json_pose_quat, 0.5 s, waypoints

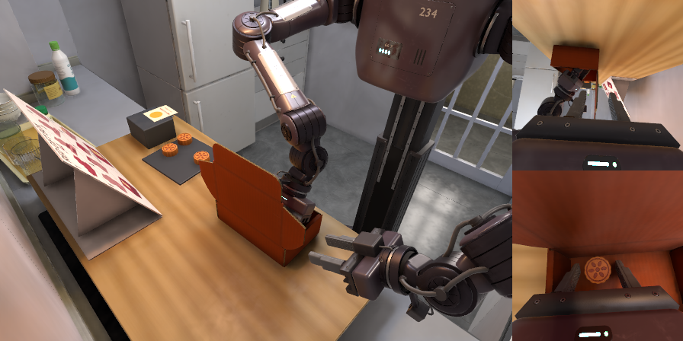R 576 -8 108, 55 2 -83, 4 -100 1, 66. L 602 143 233, 4 -88 -47, 100 4 0, 42. Camera 938 313 711, -54 -55 -64, -71 70 -1
{"right": {"position": [0.576, -0.008, 0.108], "rotation": [0.003, -0.957, -0.023, -0.290], "gripper": 0.066}, "left": {"position": [0.602, 0.143, 0.233], "rotation": [0.373, 0.594, 0.617, -0.357], "gripper": 0.042}}

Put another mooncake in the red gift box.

{"right": {"position": [0.567, -0.032, 0.185], "rotation": [0.004, -0.957, -0.022, -0.290]}, "left": {"rotation": [0.373, 0.593, 0.618, -0.356]}}
